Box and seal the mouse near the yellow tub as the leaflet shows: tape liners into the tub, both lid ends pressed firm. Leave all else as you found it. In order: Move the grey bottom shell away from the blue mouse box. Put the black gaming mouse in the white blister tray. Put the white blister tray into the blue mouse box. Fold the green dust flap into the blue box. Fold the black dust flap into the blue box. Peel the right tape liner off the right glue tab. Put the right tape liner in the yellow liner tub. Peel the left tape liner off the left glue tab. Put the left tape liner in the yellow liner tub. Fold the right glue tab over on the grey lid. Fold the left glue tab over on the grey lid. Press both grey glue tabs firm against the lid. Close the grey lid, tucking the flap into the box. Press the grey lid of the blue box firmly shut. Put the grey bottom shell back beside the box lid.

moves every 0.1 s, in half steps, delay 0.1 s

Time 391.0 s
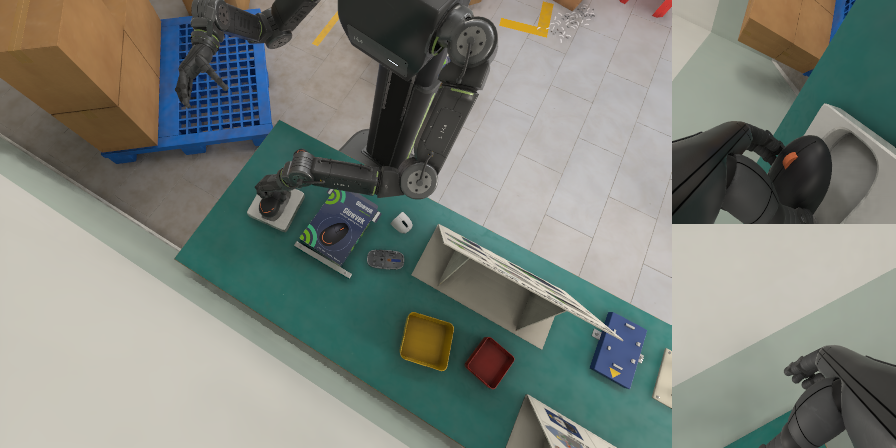C572 R422659391539536415410498457080t513490603i518589604m503590605r489590602l476588586e455697485 L451730351486595471589500455050t513490604i520426605m505428605r491464547l482465542e550684344

L499528498533500484500
L502528499523500488500
L502526499
L503518500
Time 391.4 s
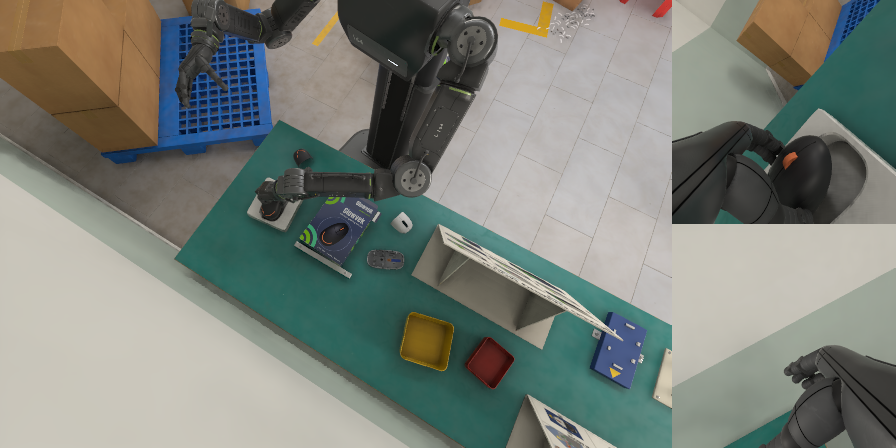C572 R422659391539536415410498457080t513490603i518589604m503590605r489590602l476588586e455697485 L450734351494599487589500455050t513490604i520426605m505428605r491464547l482465542e547683345

hold
hold
hold
Lt500487499i499506500m500507499
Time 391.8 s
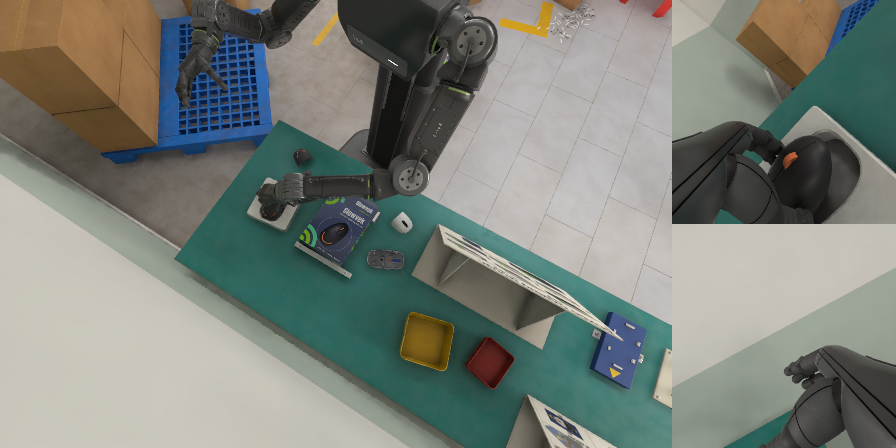C572 R422659391539536415410498457080t513490603i518589604m503590605r489590602l476588586e455697485 L451737351495599489589500455050t513490604i520426605m505428605r491464547l482465542e546684346

Lt500494500i500503500m500503500
Lt500501500i500499500m500499500
hold
Lt500501500i500498500m500498500
Lt500506500i500496500m500496500r500500501l500500501
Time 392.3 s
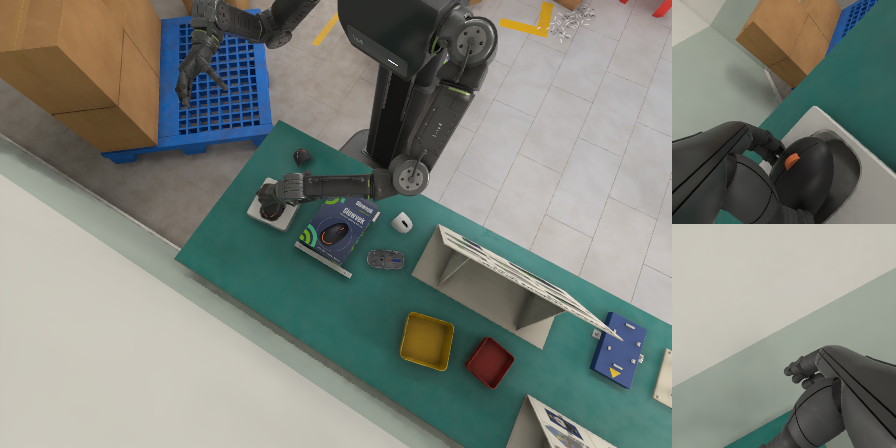C572 R422659391539536415410498457080t513490603i518589604m503590605r489590602l476588586e455697485 L450737351494599489589500455052t513491605i520425605m505427606r491464547l482465542e546684346

Li500498500m500498500r500502505l500501502
Li500501500r500501504l501502505
Lr500502504l500501503
Lr500501504l500500502
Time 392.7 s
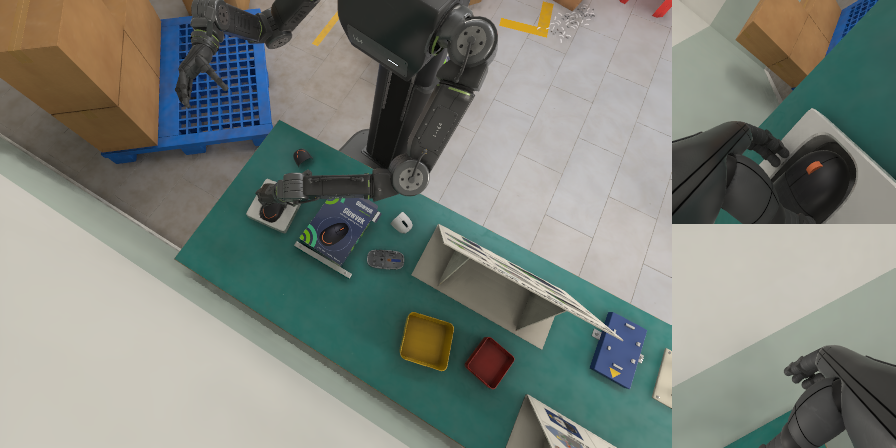C572 R422659391539536415410498457080t513490603i518589604m503590605r489590602l476588586e455697485 L450737351494599489589500455060t513496605i520423605m505424606r491466550l482466545e546684346

Lr500500504l500500501
L503484500l501500501
L500466503498500501500l500500501
L491458514487498502500l500500501
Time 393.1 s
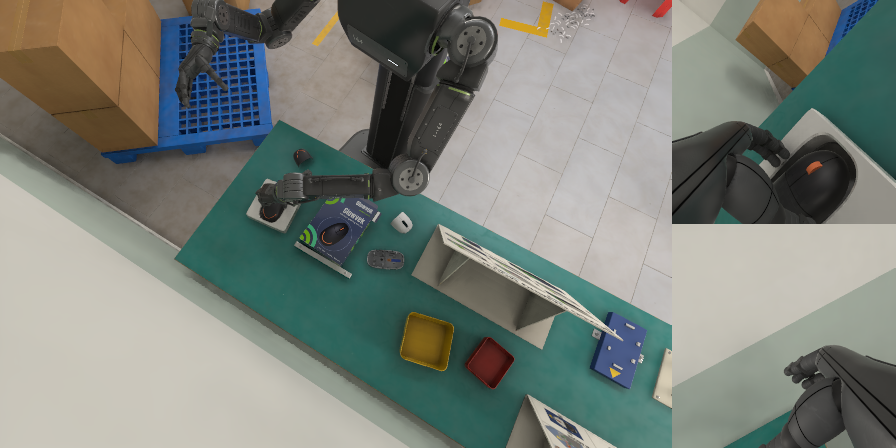C572 R422659391539536415410498457080t513490603i518589604m503590605r489590602l476588586e455697485 L451736351494599489589500455060t513497605i520425605m505424606r491466555l482467547e547684346

L479462530474496504500l500500501e482484498
L472474543462496505500l500500501
L466484549455496506500l501500501
L465490550453496507500
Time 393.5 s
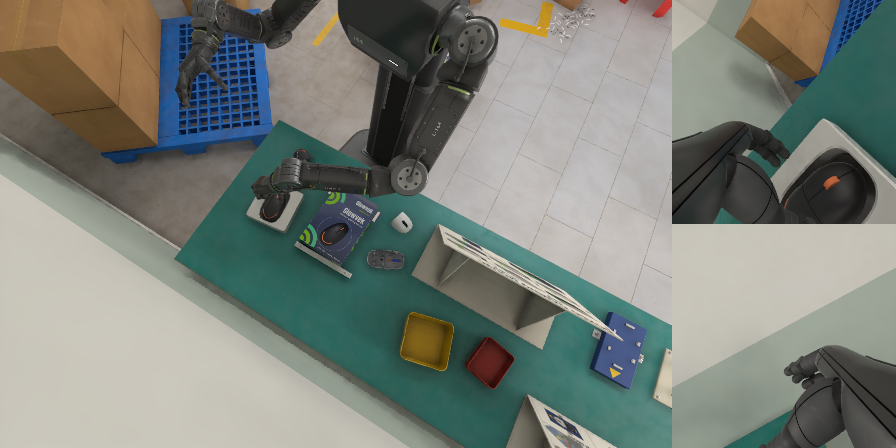C572 R422659391539536415410498457080t513490603i518589604m503590605r489590602l476588586e455697485 L448730355493597477590496457060t513497605i520425605m505424606r491466555l482467548e544682346

L463492548451494508500l500500501
L474494536463496507500l500500501
L486496522
hold
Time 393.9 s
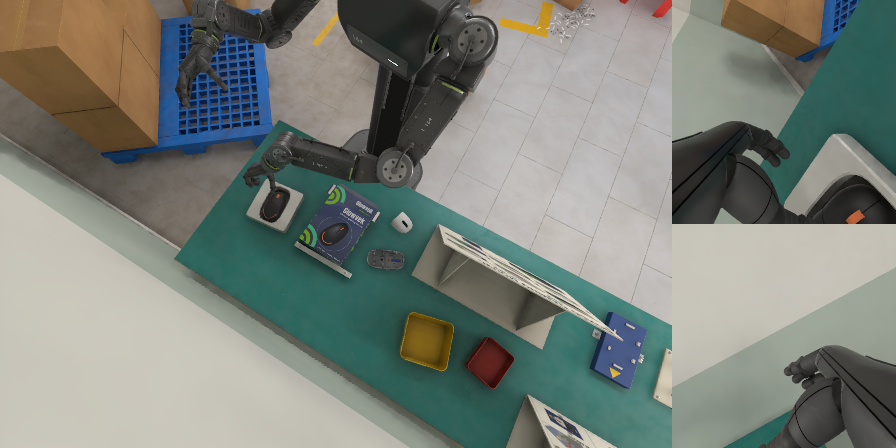C572 R422659391539536415410498457080t513490603i518589604m503590605r489590602l476588586e455697485 L441729362491587452592488462060t513497605i520425605m505424606r491466555l482467550e537683351

hold
hold
L503498500
L503502500t500496500i500504500m500504500
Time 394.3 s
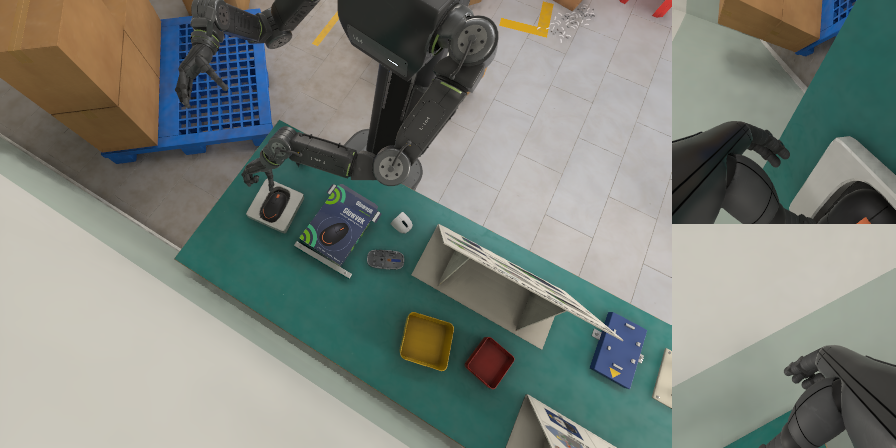C572 R422659391539536415410498457080t513490603i518589604m503590605r489590602l476588586e455697485 L441729362491586449592488462060t513497605i520425605m505424606r491466555l482467550e536683352

L500516497t500495500m500505500
L501530494i500505500m500505500
L501538494t500496500i500505500m500505500
L502538496t500496500
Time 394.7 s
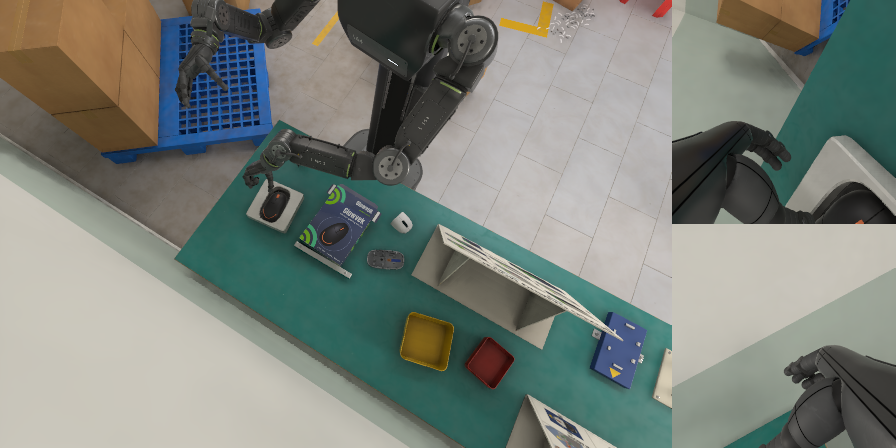C572 R422659391539536415410498457080t513490603i518589604m503590605r489590602l476588586e455697485 L440732362491586449592488462050t513492605i520430605m505429606r491466555l482467550e536683353

L500536497500498500500t500496500m500502499
L502532499t499500500m500501500
L502532499t500498500i500502500m500502500
L503526500t500499500i500501500m500501500
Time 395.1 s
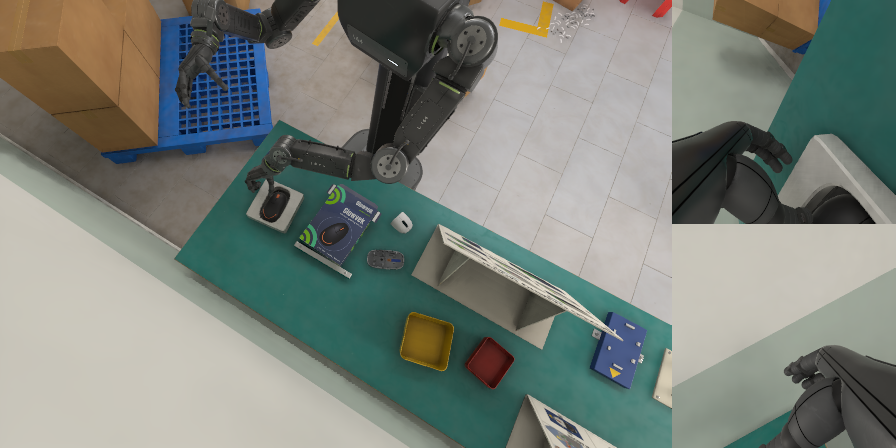C572 R422659391539536415410498457080t513490603i518589604m503590605r489590602l476588586e455697485 L440738361491586449592487463044t513489605i520432605m505432605r491466555l482467550e536685355

L503518500
hold
Lt500501500
L503498500
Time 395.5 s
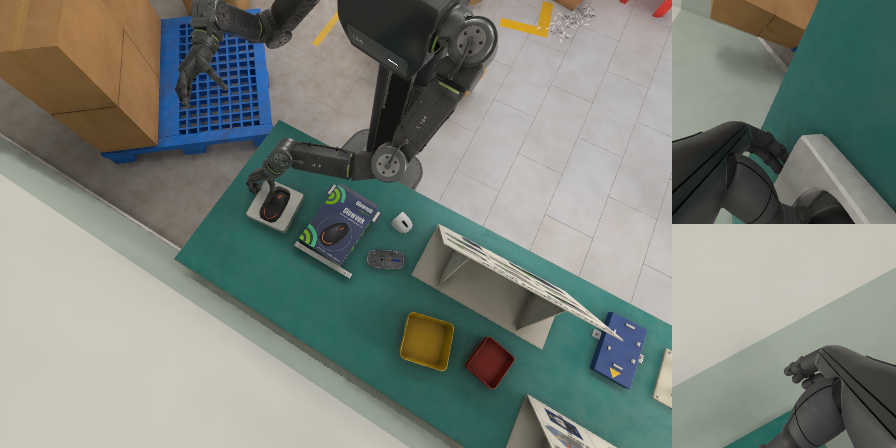C572 R422659391539536415410498457080t513490603i518589604m503590605r489590602l476588586e455697485 L440741361491586449592487463042t513488605i520433605m505433605r491466555l482467550e536686357

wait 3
Lt500496500i500505500m500504500
Lt500495500m500505500
Lt500495500i500505500m500505500
Lt500496500i500506500m500505500
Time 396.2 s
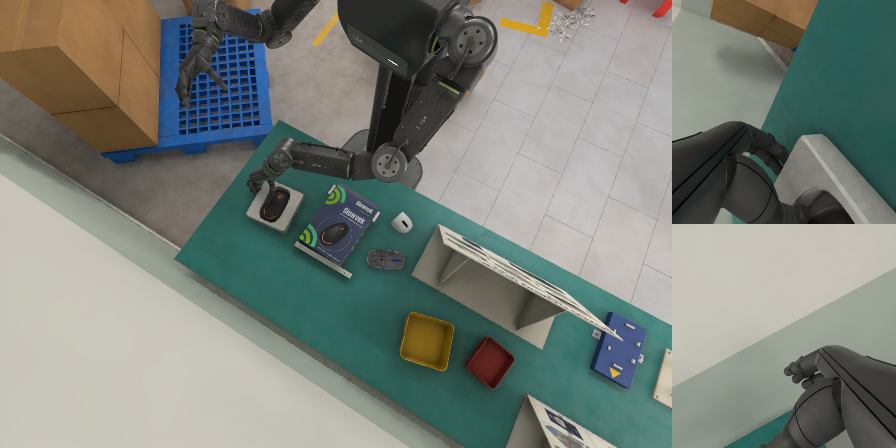C572 R422659391539536415410498457080t513490603i518589604m503590605r489590602l476588586e455697485 L440741361491586449592487463036t513486605i520437606m505437605r491466555l482467550e536686357

Lt500501500i500501500m501500500
Lt500493499i499503499m500503499
Lt501484496i499506498m500506498r500500498l500500498
Lt502478494i499510497m499509497l501500498
Li499510498r500500498
Li499512498m500511497r500500498l501500498
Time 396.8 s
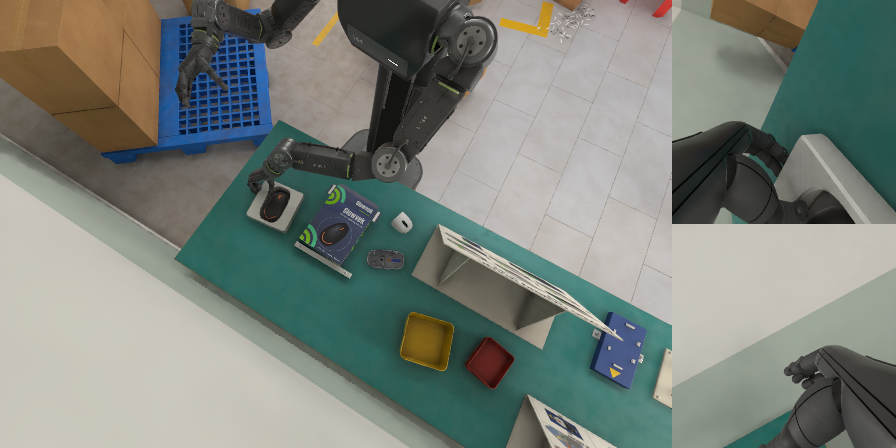C572 R422659391539536415410498457080t513490603i518589604m503590605r489590602l476588586e455697485 L440741361491586449592488463031t513482604i520439605m505439605r491466554l482467548e536686357

Lr500500498
Lr500500498l500500498
hold
Lt501479495m499510497r500500498l500500498
L503496500
L503486500
